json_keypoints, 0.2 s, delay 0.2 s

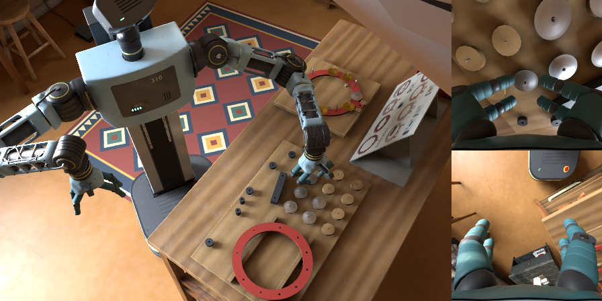R 355 -241 215, 0 0 -100, 0 100 0, 112, tips 19 -66 131, 19 66 131, -19 66 131, -19 -66 131. L 461 401 31, 0 1 -100, 13 -99 -1, 30, tips 19 23 109, 19 -23 109, -19 -23 109, -19 23 109. Base. Camera 1077 -71 1248, -56 17 -81, 39 92 -7
{"right": {"points": [355.6, -240.4, 335.1, 355.4, -306.4, 215.1, 355.4, -174.7, 215.0], "thumb": [18.6, -65.9, 131.1], "index": [18.6, 65.7, 131.2], "middle": [-18.6, 65.7, 131.2], "ring": [-18.6, -65.7, 131.2]}, "left": {"points": [460.9, 399.8, 150.5, 464.8, 375.9, 30.4, 458.2, 425.8, 30.7], "thumb": [18.5, 23.3, 109.3], "index": [18.6, -23.2, 109.3], "middle": [-18.6, -22.9, 109.3], "ring": [-18.6, 23.3, 109.3]}, "base": [0.0, 0.0, 0.000]}

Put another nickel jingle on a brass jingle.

{"right": {"points": [355.5, -240.2, 335.1, 355.3, -306.3, 215.3, 355.2, -174.6, 215.0], "thumb": [18.6, -65.8, 131.2]}, "left": {"points": [460.3, 401.6, 150.5, 464.1, 377.7, 30.3, 457.5, 427.6, 30.7], "thumb": [18.5, 23.4, 109.4], "index": [18.6, -22.7, 109.3], "middle": [-18.6, -22.8, 109.7], "ring": [-18.6, 22.9, 109.7]}, "base": [0.0, 0.1, 0.000]}
